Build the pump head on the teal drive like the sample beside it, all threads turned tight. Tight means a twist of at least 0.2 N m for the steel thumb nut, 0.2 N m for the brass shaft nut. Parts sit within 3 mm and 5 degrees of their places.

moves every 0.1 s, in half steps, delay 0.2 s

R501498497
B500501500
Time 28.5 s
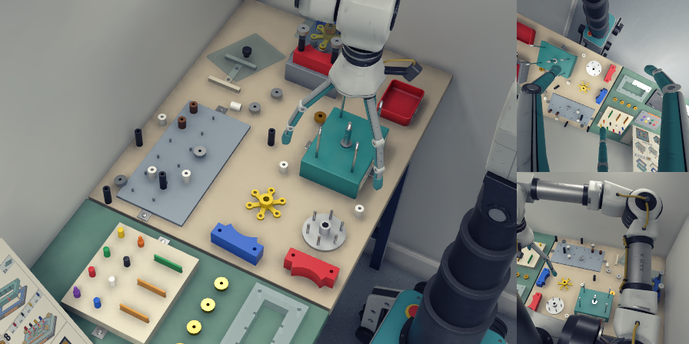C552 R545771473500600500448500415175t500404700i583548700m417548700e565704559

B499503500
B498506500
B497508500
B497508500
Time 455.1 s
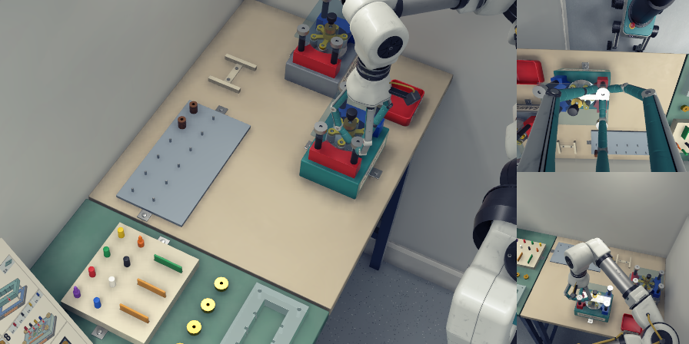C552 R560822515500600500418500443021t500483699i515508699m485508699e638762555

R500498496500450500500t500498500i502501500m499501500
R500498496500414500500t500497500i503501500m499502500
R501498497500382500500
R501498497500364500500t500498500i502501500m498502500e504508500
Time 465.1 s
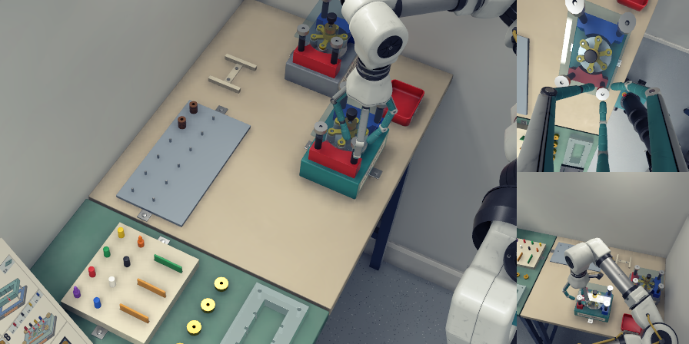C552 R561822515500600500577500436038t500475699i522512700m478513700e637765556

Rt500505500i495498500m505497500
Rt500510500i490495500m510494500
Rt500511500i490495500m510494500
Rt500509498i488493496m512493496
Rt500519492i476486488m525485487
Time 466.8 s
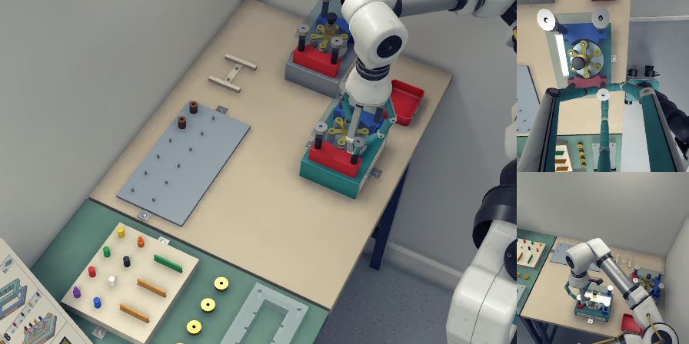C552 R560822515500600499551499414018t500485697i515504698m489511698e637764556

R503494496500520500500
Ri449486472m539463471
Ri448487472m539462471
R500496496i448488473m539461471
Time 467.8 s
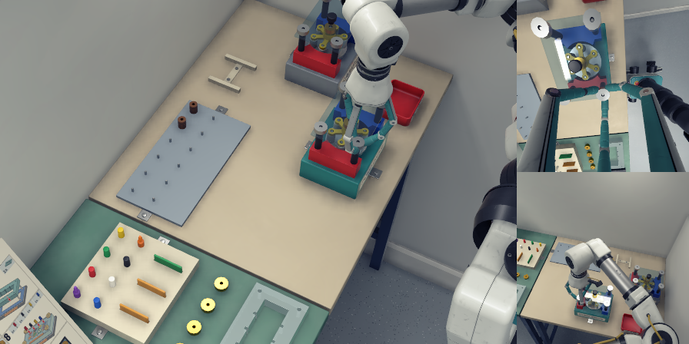C552 R561822515500600500543500410018t500485697i515503698m489512699e637764556

R501496497500482500500t500499500i500501500m498500500
R501496497500482500500t500498500i501502500m498501500
R501496497501466502500t500494501i505506500m494502500
R501498497501440502500t500493501i505507500m493501500
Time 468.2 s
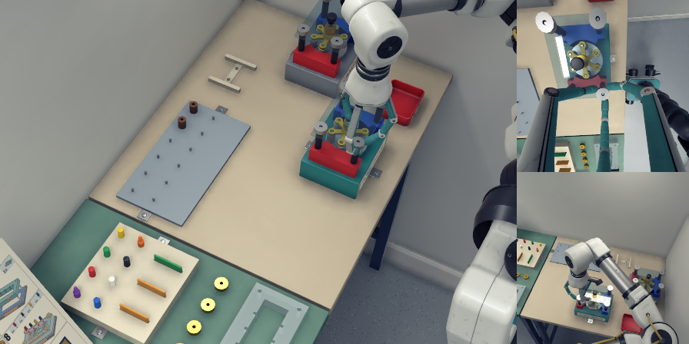C552 R560822515500600500550500413024t500482698i518504699m487513699e637764556

R501498497500434500500t500496501i503506500m494499500e512504501
R501498497500452500500t500499501
hold
hold
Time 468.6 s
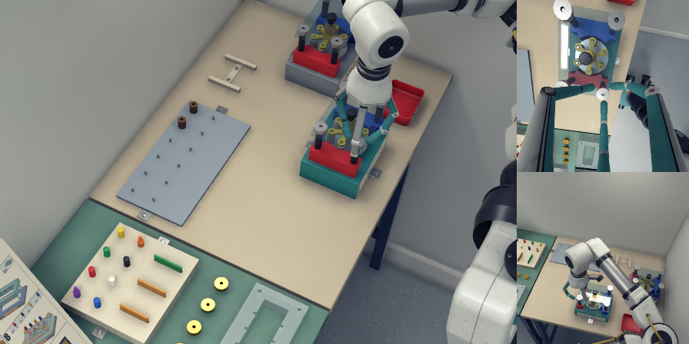C552 R560822515500600500571500429037t500475699i522511699m480514699e637765556

hold
hold
Rt500503500i498500500m502498500
Rt500508500i493497500m507496500
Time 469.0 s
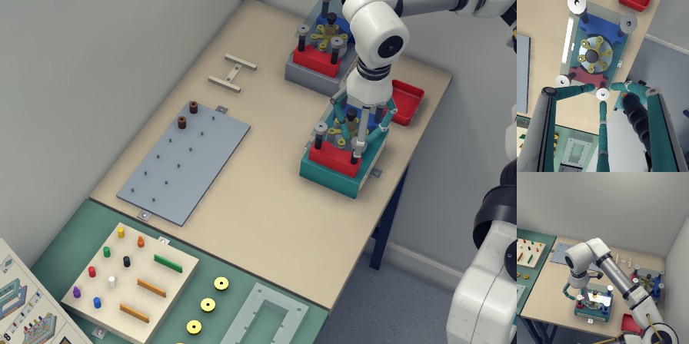C552 R560822515500600500578500437037t500475699i522512699m479513699e637764556

Rt500511500i491495500m510494500
Rt500505500i492495500m504498500
Rt500499500i497498501m499500500
Rt500515494i484491493m518489492
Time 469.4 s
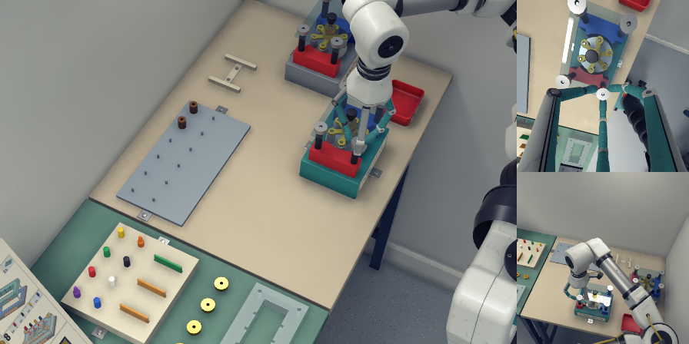C552 R560822515500600500578500437023t500483700i516509699m484509700e637764556

Rt500528489i470483485m533480484
Rt500530488i466481482m536479482
R503498496500504500500
R503498496500534500500t500530488i464479481m537480481
R503498496500564500500t500533486i459477477m541477478
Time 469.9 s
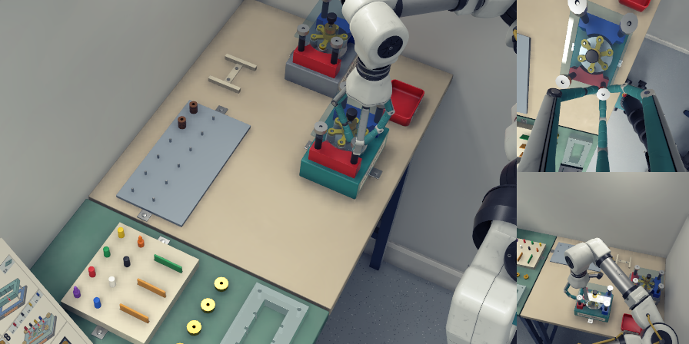C552 R560822515500600500578500437019t500485698i514508699m486508699e637765556

R503498496502562499500t500537483i455475473m545474474
R504496498502540499500t500539481i451476470m544472472
R503496496t500539482i451478471m544469472
R503496496500506500500i450480472m543467472
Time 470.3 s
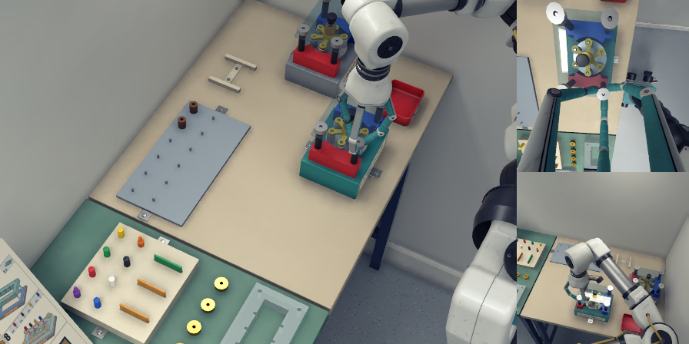C552 R560822515500600500558500418018t500485698i516504698m489511699e637765556

hold
Ri450481471m542466471
R502496495500506500500i449482471m542465471
R502496495500518500500
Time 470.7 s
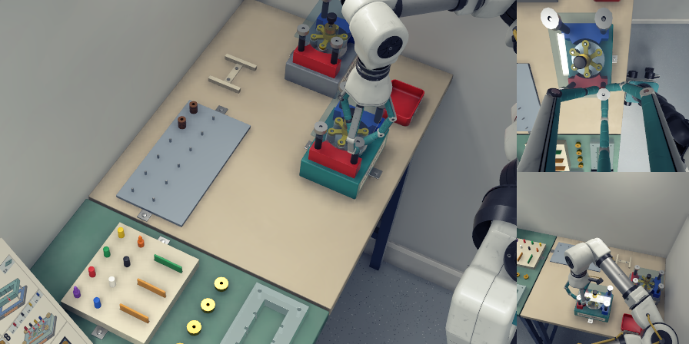C552 R560822515500600500554500416018t500486698i515504698m489511699e637764556

R502496495500522500500t500537483i449483471m542464471
hold
Ri447485471m540463471
hold
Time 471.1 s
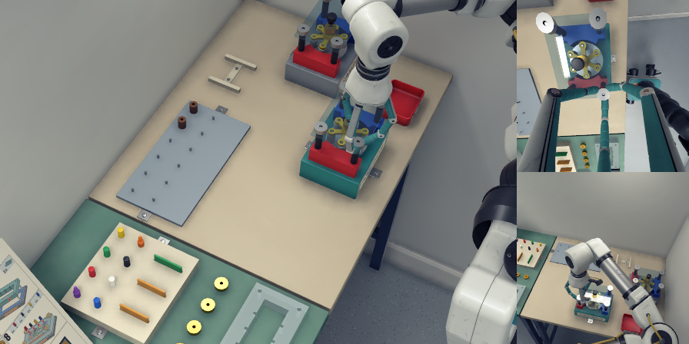C552 R560822515500600500548500412018t500486698i516503698m489512698e637765556

Ri447487471m539461471
hold
R502496495t500529489i460485480m534474481
R502496495500496500500t500510497i485497495m511489495
R502496495500490500500t500499500i500501500m499500500
R503496496502484499500t500499500i501501500
R503498496502482499500t500499500i501501500m498501500
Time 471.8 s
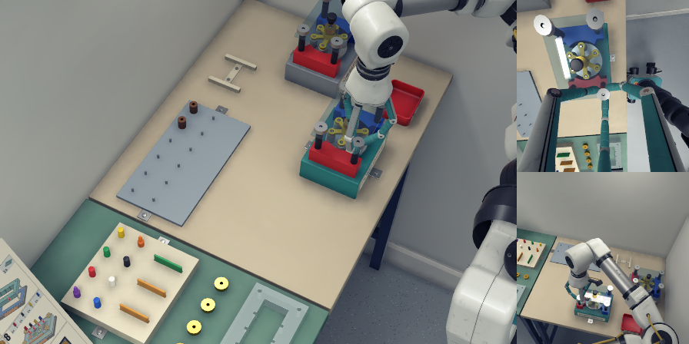C552 R560822515500600500546500411019t500485698i516503698m489512699e637765556

R500498496500482500500t500499500i501501500m499501500
R500498496500478500500t500495500i504504500m495502500
R501498497500456500500t500493500i504506500m493501500e508500498
R501498497500436500500t500494501i503506501m494500501
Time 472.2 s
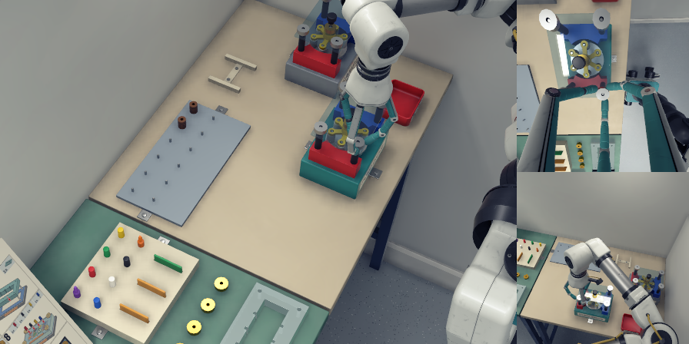C552 R561822515500600500554500416024t500482699i518504699m486513699e637765556

R501496497500444500500i501504501m496499501
R501496497500466500500m498499500
Ri500501500
Ri500501500
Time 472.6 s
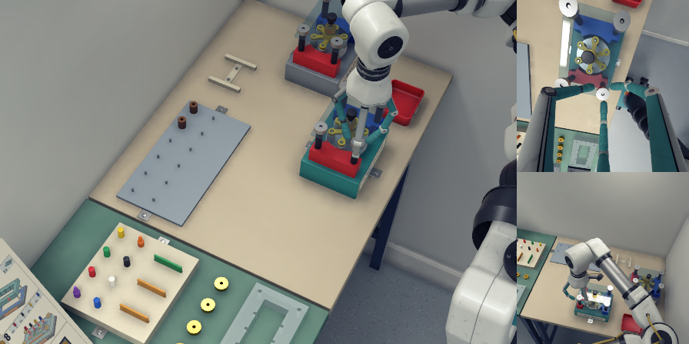C552 R560822515500600500575500433037t500474699i522511699m479514700e637764556

hold
hold
Rt500506500i495497500m504497500
Rt500511500i490495500m509494500
Rt500511500i490495500m510494500
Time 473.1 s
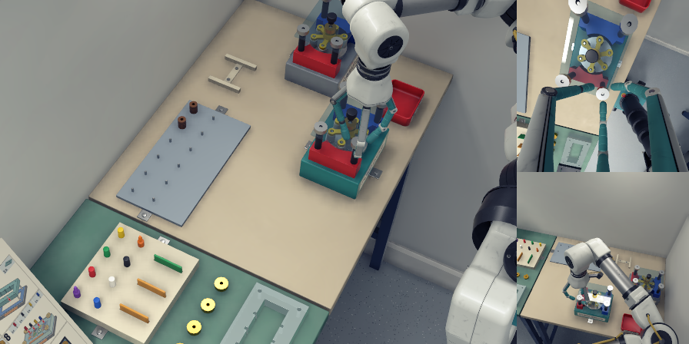C552 R561822515500600500578500438037t500475700i522512700m478513699e637765556

Rt500509497i488493496m511493496
Rt500521491i474485487m525485488
Rt500532485i460477477m539477478
R501498497500520500500t500534484i458476475m542477476
